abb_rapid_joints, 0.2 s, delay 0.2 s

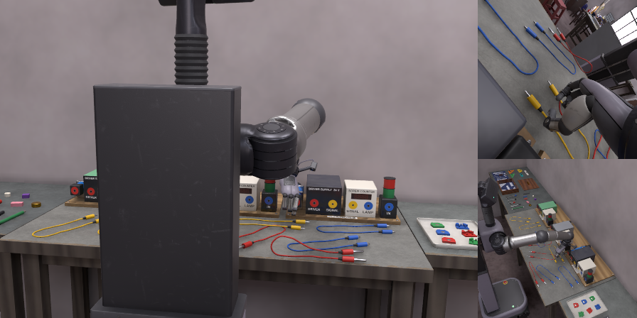R joints 104 17 32 55 143 92 8, 516 -194 32, 7 1 -100, -99 -12 -7, 11, tips 14 23 90, 15 56 92, 5 37 62, -9 34 56. Torso joints 708. Base. Camera -902 -234 469, 97 14 -19, 14 -99 1
MoveAbsJ [104.3,17.1,32.1,54.9,143.2,92.4,8.4], vmax, fine, tool0;
g_MoveTo 11.1;
Set_thumb [14.4,22.6,90.4];
Set_index [14.7,56.0,91.8];
Set_middle [5.3,36.6,62.3];
Set_ring [-8.8,33.6,55.8];
Set_torso [707.6];
Set_base [0.0,0.0,0.0];

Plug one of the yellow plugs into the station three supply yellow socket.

MoveAbsJ [102.0,16.6,32.3,51.6,144.0,92.7,8.9], vmax, fine, tool0;
g_MoveTo 11.0;
Set_thumb [14.5,22.1,91.2];
Set_index [14.7,56.1,91.9];
Set_middle [5.3,36.6,62.8];
Set_ring [-8.8,33.6,56.0];
Set_base [-0.2,-0.2,0.0];
